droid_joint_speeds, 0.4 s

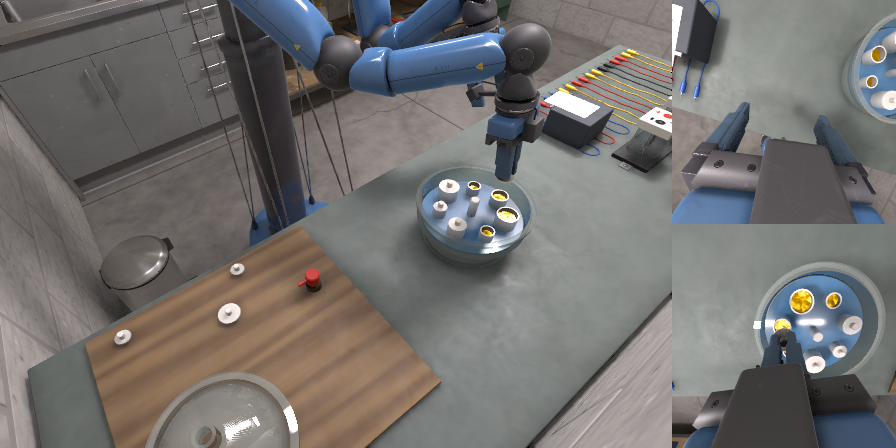R joints -24 44 64 -4 -99 23, 660 21 158, 17 0 -99, -1 -100 0, 11. L joints -1 8 126 -1 -111 1, 509 210 183, 39 0 -92, 0 -100 0, 94. Torso joints 747. Base. Camera 850 -601 663, -49 44 -75, 71 70 -5

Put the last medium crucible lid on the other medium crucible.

[-0.01, 0.02, -0.13, 0.00, 0.11, 0.02, 0.91, 0.01, 0.00, -0.01, 0.01, 0.00, 0.00, 0.00, 0.000, 0.000, 0.000, 0.000]
